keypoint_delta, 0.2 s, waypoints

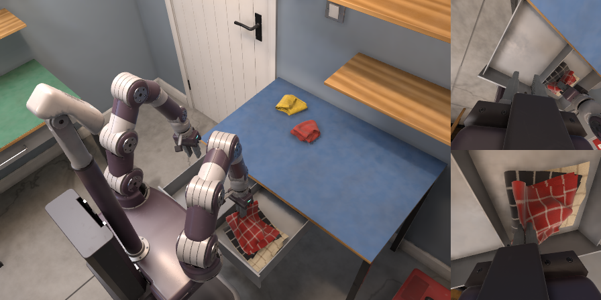R -54 1337 794, 0 98 -17, 70 -12 -70, 6. L -236 1172 986, 14 99 -3, 93 -14 -34, 30. Base. Camera 2066, -7 76 65, 100 9 0

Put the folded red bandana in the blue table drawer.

R499505501503500498496501504 L500500500 B500500500
